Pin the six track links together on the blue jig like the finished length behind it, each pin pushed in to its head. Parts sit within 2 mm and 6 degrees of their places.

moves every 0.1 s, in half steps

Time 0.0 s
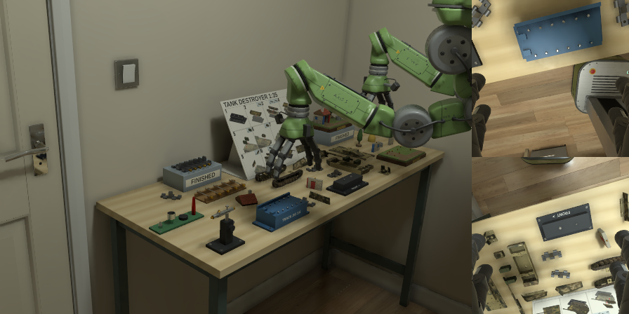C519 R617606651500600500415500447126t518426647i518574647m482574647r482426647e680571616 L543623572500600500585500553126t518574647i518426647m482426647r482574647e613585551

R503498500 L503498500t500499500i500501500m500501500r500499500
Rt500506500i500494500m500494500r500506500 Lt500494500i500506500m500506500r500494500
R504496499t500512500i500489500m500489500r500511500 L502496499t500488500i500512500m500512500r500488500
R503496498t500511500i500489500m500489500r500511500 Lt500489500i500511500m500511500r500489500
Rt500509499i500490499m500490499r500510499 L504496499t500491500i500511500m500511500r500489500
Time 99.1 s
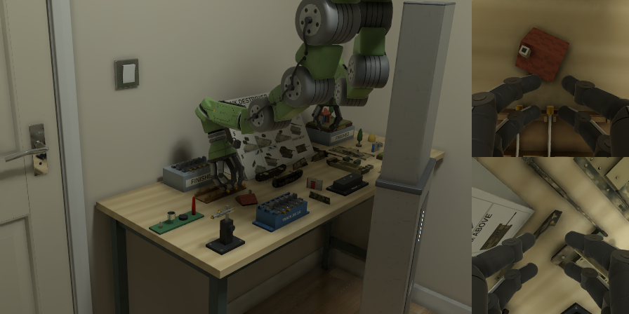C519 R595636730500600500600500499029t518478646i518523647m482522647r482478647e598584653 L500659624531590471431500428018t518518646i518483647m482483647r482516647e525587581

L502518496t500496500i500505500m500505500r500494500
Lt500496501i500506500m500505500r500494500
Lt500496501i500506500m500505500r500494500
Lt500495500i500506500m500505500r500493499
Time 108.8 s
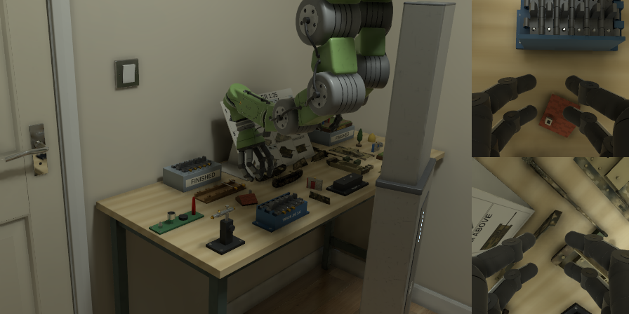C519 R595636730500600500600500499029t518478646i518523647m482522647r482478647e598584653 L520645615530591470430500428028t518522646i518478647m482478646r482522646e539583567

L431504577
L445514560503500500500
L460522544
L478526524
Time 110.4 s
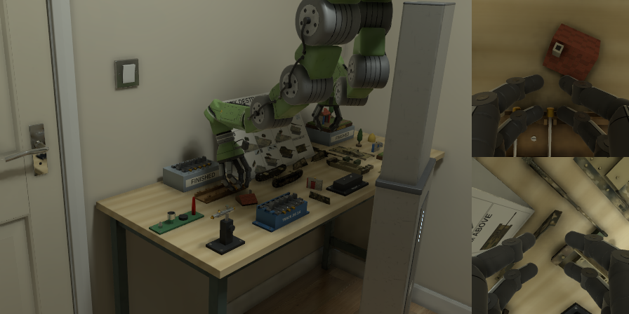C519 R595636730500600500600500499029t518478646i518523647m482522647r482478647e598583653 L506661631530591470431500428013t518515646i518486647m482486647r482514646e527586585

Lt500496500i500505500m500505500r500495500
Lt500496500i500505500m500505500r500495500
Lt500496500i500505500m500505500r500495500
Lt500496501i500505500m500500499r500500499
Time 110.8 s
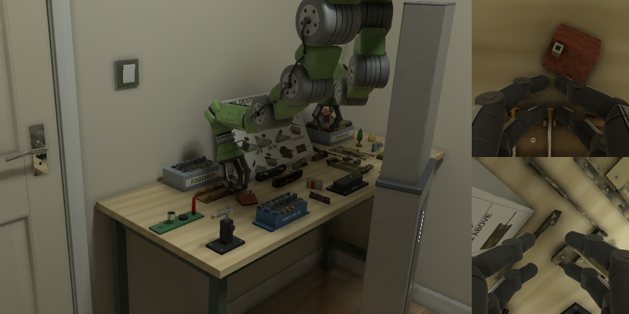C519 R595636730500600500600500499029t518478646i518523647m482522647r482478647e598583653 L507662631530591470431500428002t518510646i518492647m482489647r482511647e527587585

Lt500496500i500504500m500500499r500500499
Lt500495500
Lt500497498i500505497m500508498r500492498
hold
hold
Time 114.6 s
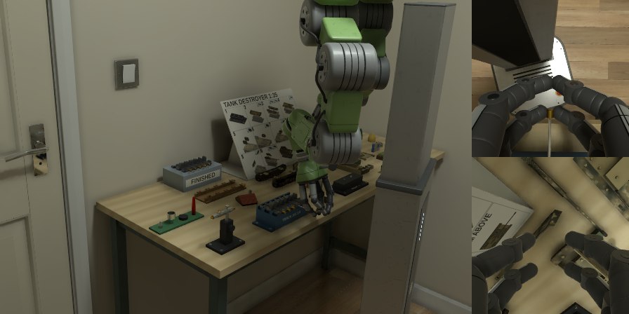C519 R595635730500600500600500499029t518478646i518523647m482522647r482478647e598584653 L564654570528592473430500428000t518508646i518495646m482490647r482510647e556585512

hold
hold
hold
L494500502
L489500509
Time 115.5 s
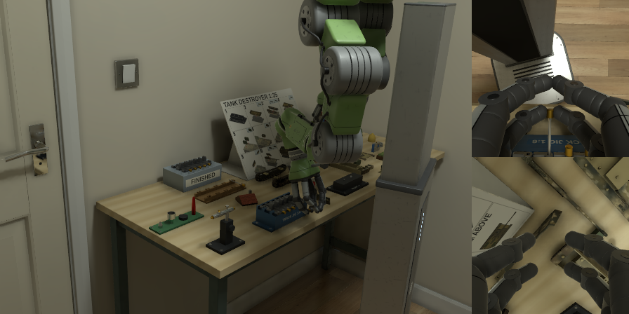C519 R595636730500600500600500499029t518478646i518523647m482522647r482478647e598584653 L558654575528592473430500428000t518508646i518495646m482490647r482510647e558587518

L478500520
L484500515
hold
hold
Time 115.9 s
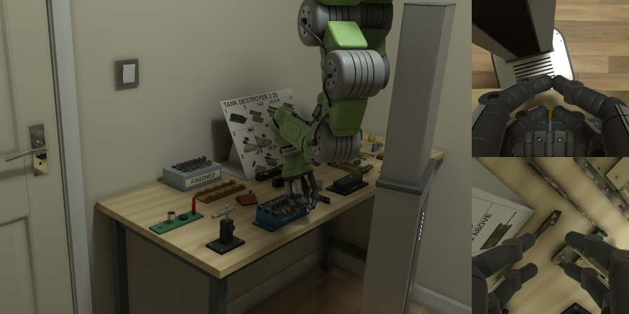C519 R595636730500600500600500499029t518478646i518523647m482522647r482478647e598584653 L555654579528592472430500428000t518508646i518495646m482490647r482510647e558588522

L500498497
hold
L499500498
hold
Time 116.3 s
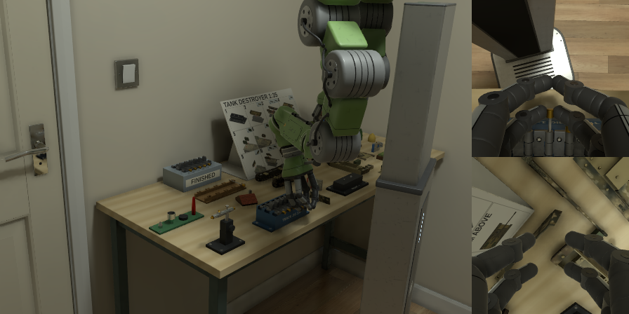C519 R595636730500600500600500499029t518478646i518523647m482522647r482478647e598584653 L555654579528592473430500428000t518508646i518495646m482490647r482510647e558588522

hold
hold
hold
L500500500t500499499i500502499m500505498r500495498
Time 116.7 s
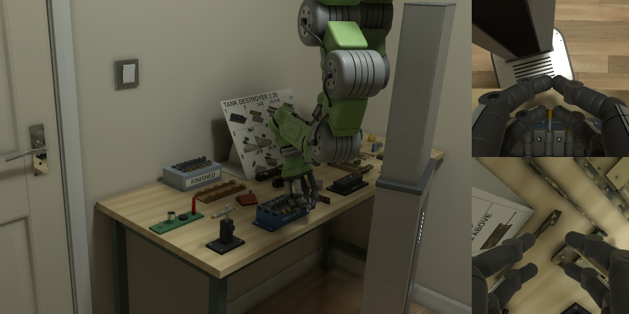C519 R595636730500600500600500499029t518478646i518523647m482522647r482478647e598584653 L555654579528592473430500428000t518508646i518495646m482490647r482510647e558588522

Lt500503500i500497500m500501499r500499499
Lt500506500i500491500m500497499r500503499
Lt500506501i500491501m500496500r500504500
L508498491m500496500r500504500
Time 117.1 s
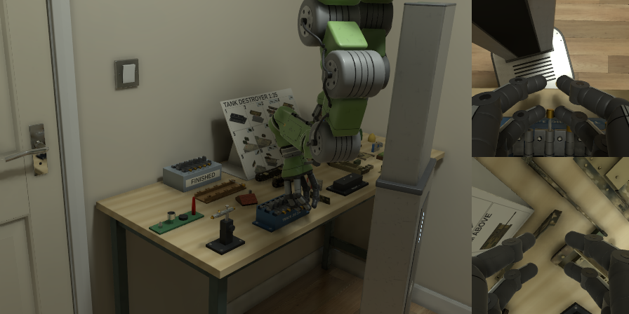C519 R595636730500600500600500499029t518478646i518523647m482522647r482478647e598584653 L555654579528592473430500428011t518514646i518487646m482487647r482513647e558588522

L519496485
L523498487i500499500m500499500
L520500497
L515500506
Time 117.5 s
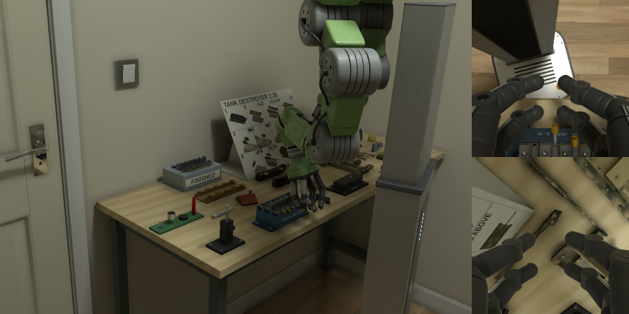C519 R595635729500600500600500499029t518478646i518523647m482522647r482478647e598584653 L559654577528592473430500428013t518515647i518486647m482485647r482515647e557587519

L508500514r500499500
L498500514
L490500513
L486500511
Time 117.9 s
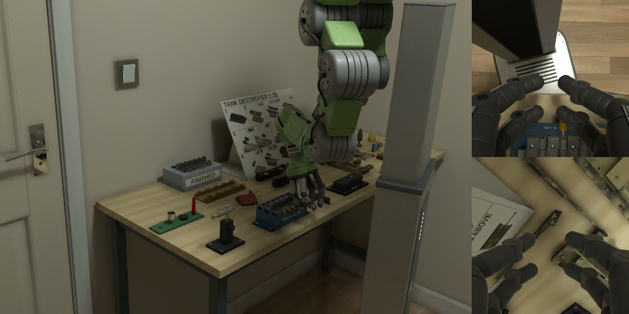C519 R595636730500600500600500499029t518478646i518523647m482522647r482478647e598584653 L558654581528592472430500428013t518515647i518486647m482485647r482514647e556588522

L486500511
L492500506
L497498502
hold
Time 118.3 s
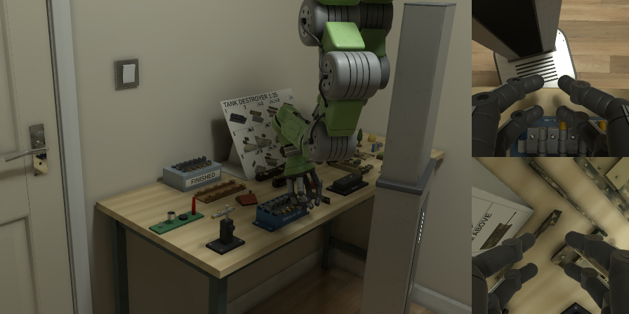C519 R595636730500600500600500499029t518478646i518523647m482522647r482478647e598584653 L557654582528592472430500428013t518515647i518486647m482485647r482515647e556588524

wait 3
L500500500r500500499
L498502501
hold
hold
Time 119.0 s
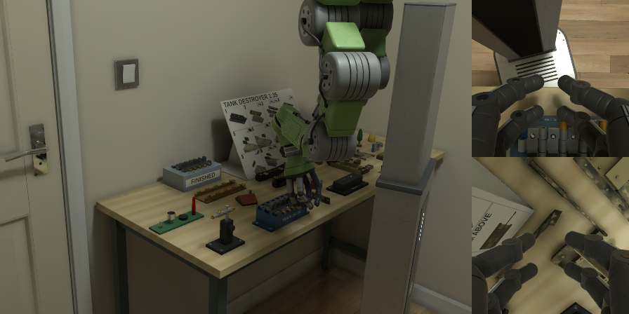C519 R595635730500600500600500499029t518478646i518523647m482522647r482478647e598584653 L557654582528592472430500428013t518515647i518486647m482485647r482515646e556588525

hold
L504474495t500505500i500494500m500495500r500505500e501492492
L503450498t500508500i500492500m500493500r500509500e499484493
L476450531t500506500r500508500
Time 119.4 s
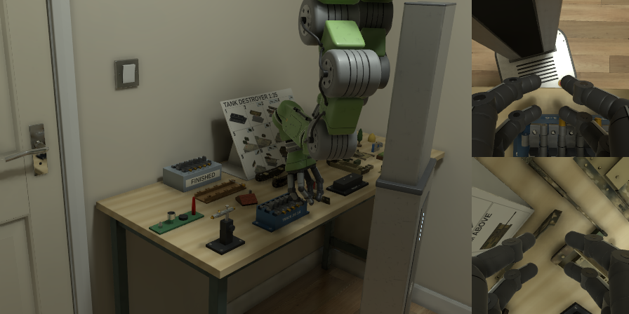C519 R595636730500600500600500499029t518478646i518523647m482522647r482478647e598583653 L557649582528592473430500428022t518519647i518481647m482482647r482519646e556586524

L443468570m500496500r500503500
L423482596499498498500
L416492604
L414498605
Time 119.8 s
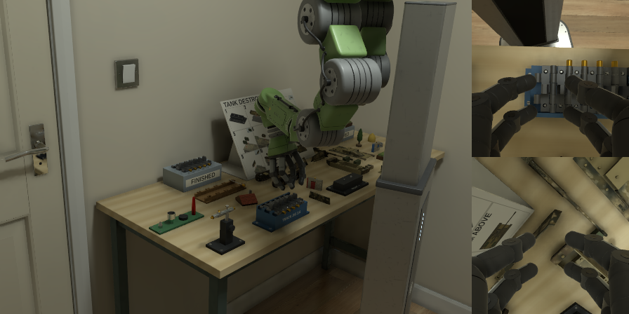C519 R595636730500600500600500499029t518478646i518523647m482522647r482478647e598583653 L543644600530591472431500428028t518522647i518478647m482478647r482522646e551585545

L417500602500500500500
L418500600500500500500
L419498598
L426500591501500502500
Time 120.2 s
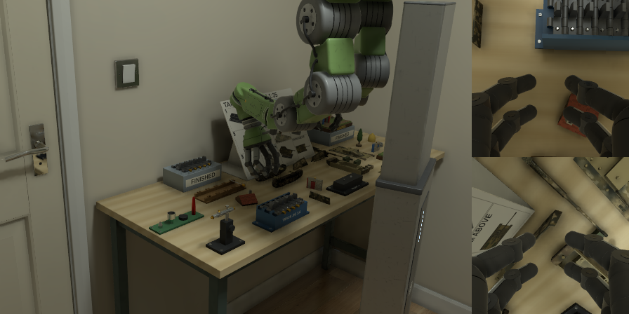C519 R595636730500600500600500499029t518478646i518523647m482522647r482478647e598583653 L525644622531591471431500428028t518522647i518478647m482478647r482522646e539582570

L436506580
L448514563501500502500
L463520547
L478526524
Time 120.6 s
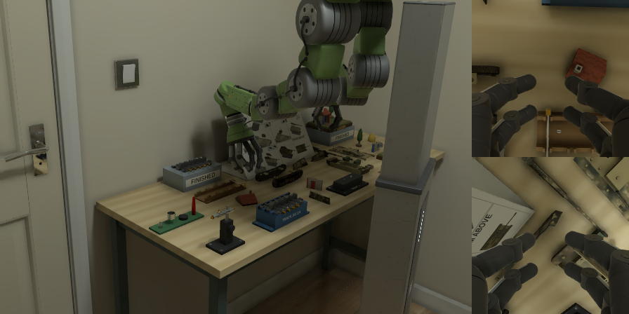C519 R595636730500600500600500499029t518478646i518523647m482522647r482478647e598583653 L514647636531590470431500428028t518522647i518478647m482478647r482522646e530580587

L493524508
L500516500
hold
hold
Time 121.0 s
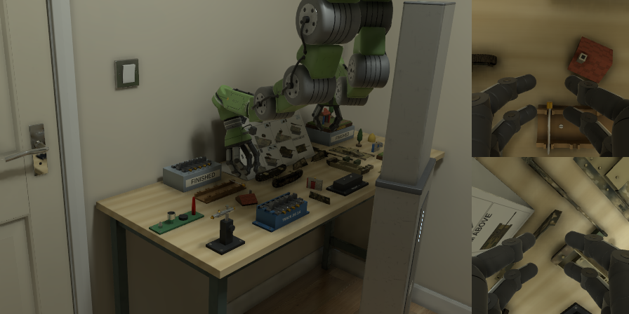C519 R595636730500600500600500499029t518478646i518523647m482522647r482478647e598583653 L513650638530591471431500428028t518522647i518478647m482478647r482522646e529581588

hold
hold
hold
L502498496
hold
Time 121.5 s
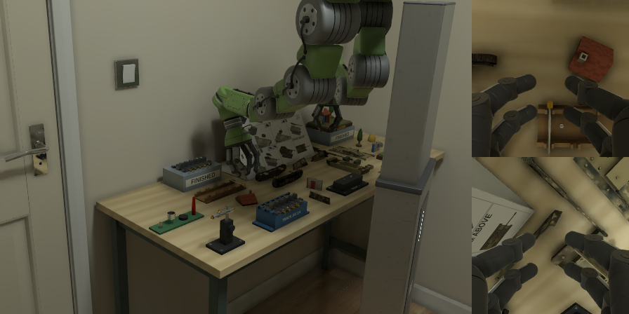C519 R595636730500600500600500499029t518478646i518523647m482522647r482478647e598583653 L513650638530591471431500428028t518522647i518478647m482478647r482522646e529581588

L502498496
hold
hold
L502518496t500496500i500503500m500504500r500498501
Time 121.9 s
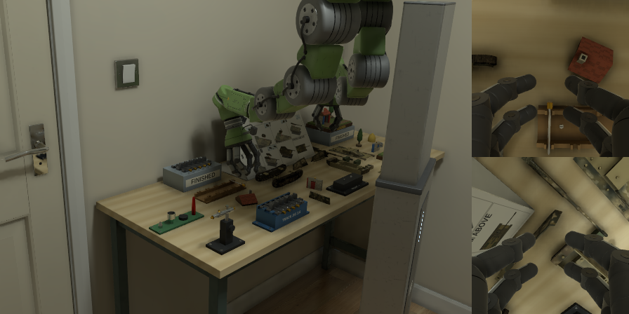C519 R595636730500600500600500499029t518478646i518523647m482522647r482478647e598583653 L513651638530591471431500428028t518522647i518478647m482478647r482522646e529581588

L502536496t500494500i500505500m500506500r500496501
L501546494499500498500t500494500i500505500r500495500
L500542497t500494500i500505500m500506500r500494500
L500530497t500494500i500505500m500506500r500494500
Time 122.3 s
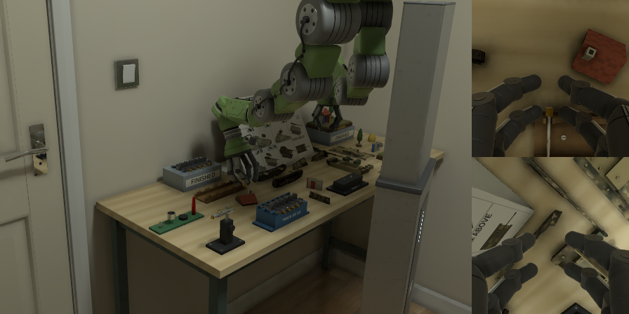C519 R595636730500600500600500499029t518478646i518523647m482522647r482478647e598583653 L513660637531590470431500428014t518514647i518484647m482485647r482517647e528583590

L500516497t500494500i500505500m500506500r500494500
L502506496t500494500i500505500m500506500r500494500
L500500497501500502500t500494500i500505500m500506500r500494500
Lt500495500i500505500m500504500r500494500
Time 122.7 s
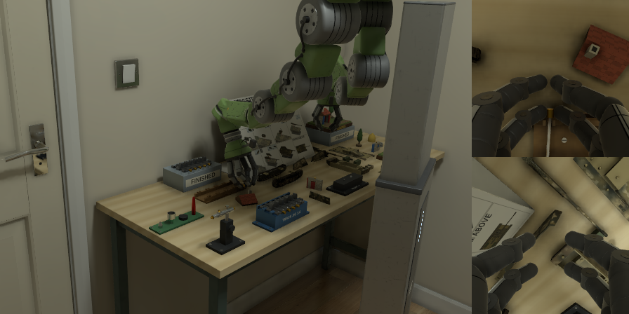C519 R595636730500600500600500499029t518478646i518523647m482522647r482478647e598583653 L513661637531590470431500428001t518506647i518489647m482490648r482511648e528583590

Li500505500m500501499r500499499
Li500506500
Lt500497498i500504498m500508497r500493497
Lt500495498i500505497m500510497r500490497
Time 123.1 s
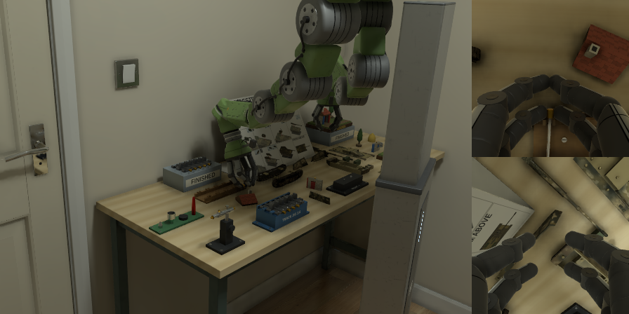C519 R595636730500600500600500499029t518478646i518523647m482522647r482478647e598583653 L513661637531590471431500428000t518505647i518492647m482490647r482511647e528583590

Lm500509497
Lt500496498r500491497
hold
L502494496
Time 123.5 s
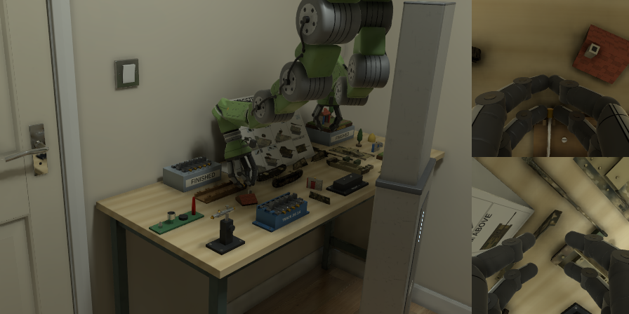C519 R595636730500600500600500499029t518478646i518523647m482522647r482478647e598583653 L513661637531591471431500428000t518504646i518492647m482490648r482510648e528583590

L502472496
L507444492
L527424469
L550424441500500500500i500504498
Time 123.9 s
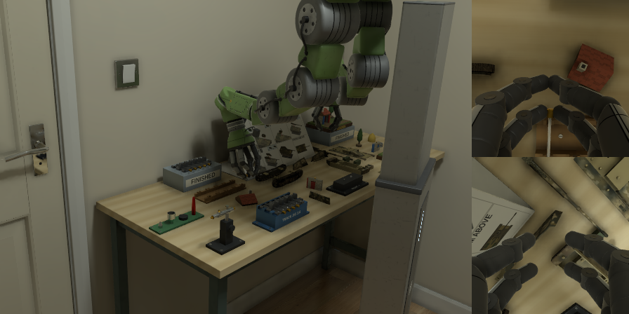C519 R595636730500600500600500499029t518478646i518523647m482522647r482478647e598583653 L516649634530591471431500428000t518504646i518492647m482490648r482510648e531583585

L570446418
L583474405500500500500
L588494398t500497499
L588500398
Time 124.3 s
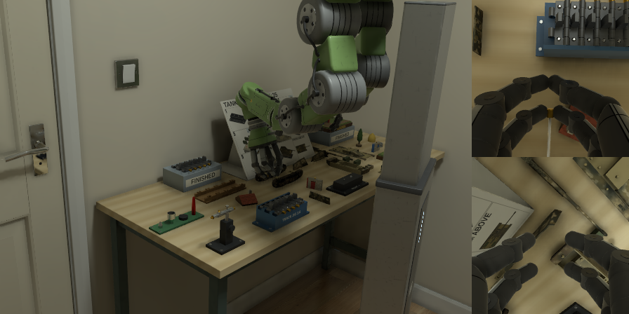C519 R595635729500600500600500499029t518478646i518523647m482522647r482478647e598583653 L533644614529592473431500428000t518504646i518491646m482490648r482510648e543583563

L587500400499500498500
L587500400t500498498
L588502398
L588502398499500498500
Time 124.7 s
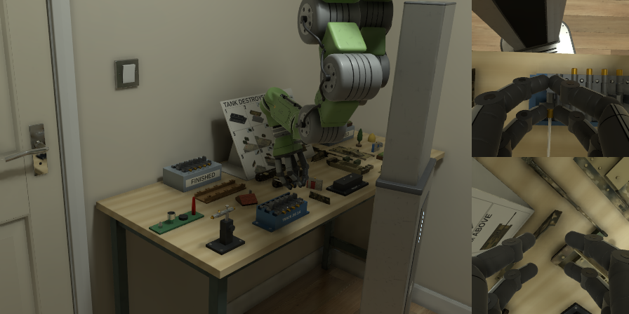C519 R595636730500600500600500499029t518478646i518523647m482522647r482478647e598583653 L551644594529592473431500428000t518504646i518492646m482490648r482510648e553582539

L587502400500500500500e516478391
L580504405e503486396
L570512418
L558522432499500498500
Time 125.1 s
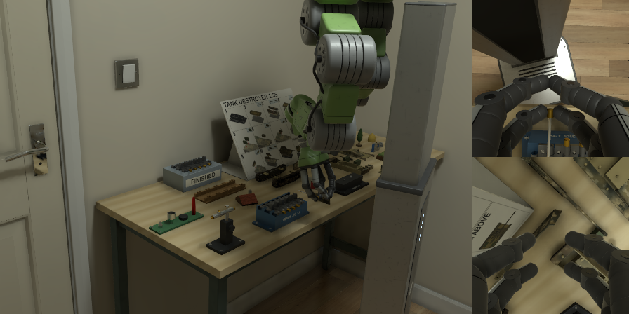C519 R595636729500600500600500499029t518478646i518523647m482522647r482478647e598584653 L567645576528592474431500428000t518505646i518492646m482490648r482510648e554579517

L537534456
L517544479
L500536497
L494522505
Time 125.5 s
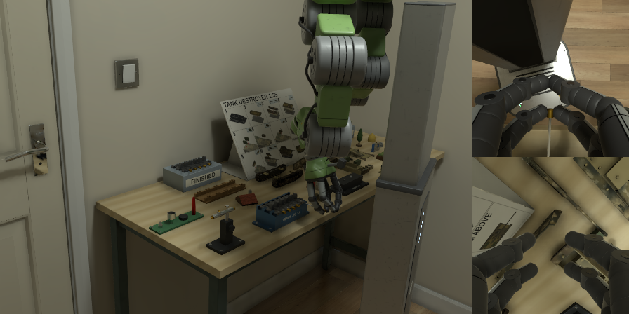C519 R595636730500600500600500499029t518478646i518523647m482522647r482478647e598584653 L570653572528592473431500428000t518505646i518492646m482490648r482510648e552582513

L494508505
hold
Li500503499
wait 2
L497502502
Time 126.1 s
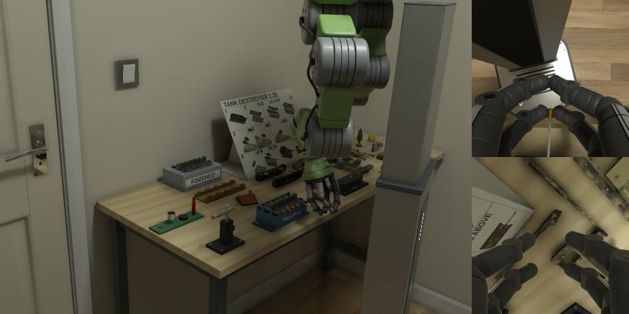C519 R595636730500600500600500499029t518478646i518523647m482522647r482478647e598584653 L569654572528592473431500428000t518505646i518492646m482490648r482510648e552582514

L495502504
Re500498500 L495500504e504512505
L495500504e502512503
Re500498500 L495500504e504512505
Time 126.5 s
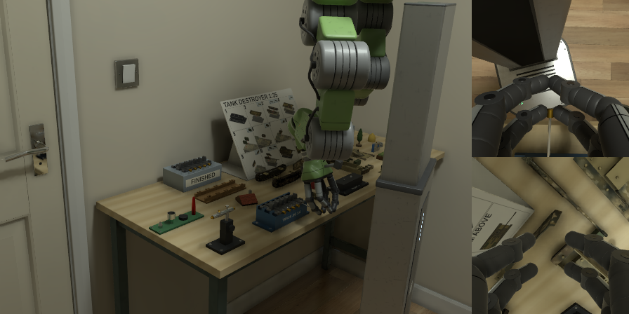C519 R595636730500600500600500499029t518478646i518523647m482522647r482478647e598583653 L568654574528592473431500428000t518505646i518492646m482490648r482510648e553584514

L494500502
L496500501
hold
hold
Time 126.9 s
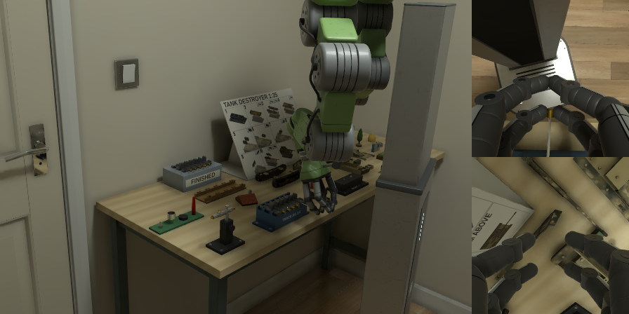C519 R595636730500600500600500499029t518478646i518523647m482522647r482478647e598583653 L567654574528592473431500428000t518505646i518492646m482490648r482510648e553585515

L496498505
L490498510
L485498517
L479500522
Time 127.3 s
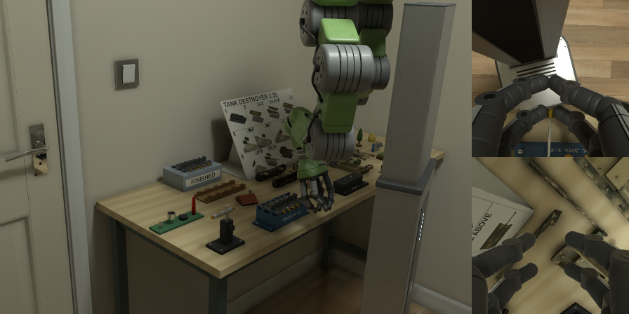C519 R595635730500600500600500499029t518478646i518523647m482522647r482478647e598583653 L565654577528592473431500428000t518505646i518492646m482490648r482510648e554585517

L474500525
L472500527
L477498523
L484498515
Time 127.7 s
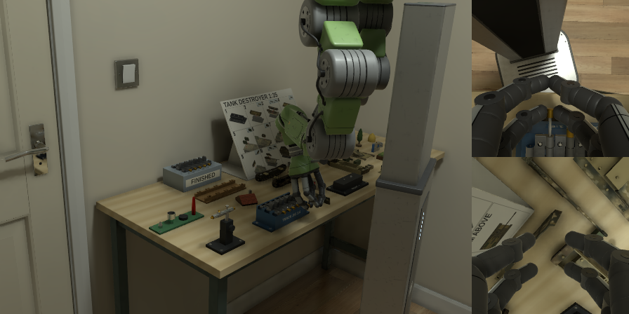C519 R595636730500600500600500499029t518478646i518523647m482522647r482478647e598583653 L560654582528592473431500428000t518505646i518492646m482490648r482510648e555587523

L492500506
hold
hold
hold
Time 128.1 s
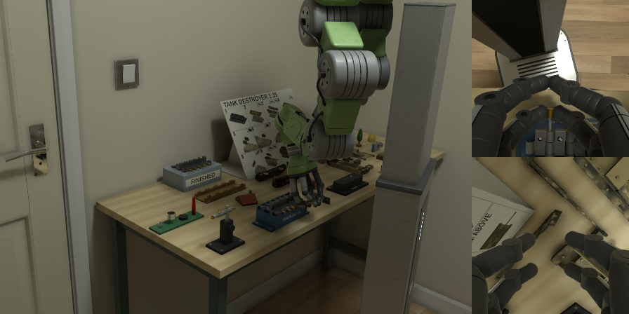C519 R595636730500600500600500499029t518478646i518523647m482522647r482478647e598583653 L559654583528592473431500428000t518505646i518492646m482490648r482510648e555587525

hold
hold
hold
hold
L499500498
